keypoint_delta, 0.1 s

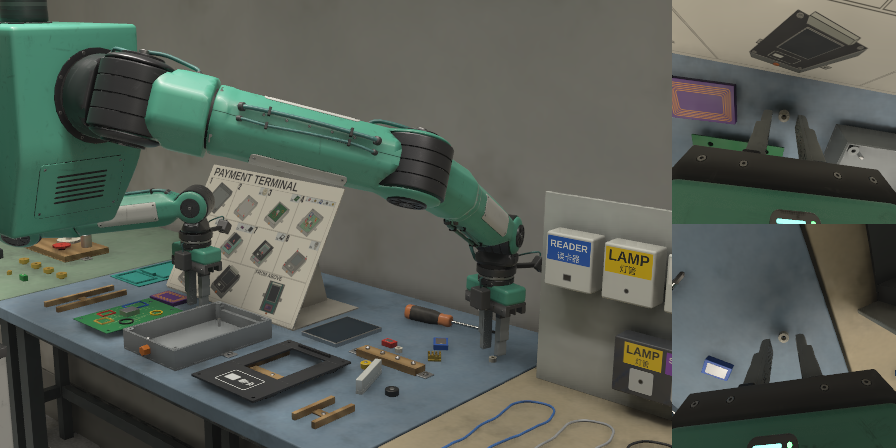R 281 606 1580, 0 100 1, 51 1 -86, 30. L -292 615 1864, -1 100 0, 72 1 -70, 30. Base. Camera 638, 0 23 97, 100 0 0

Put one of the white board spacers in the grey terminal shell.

R500506500 L500506500 B500500500
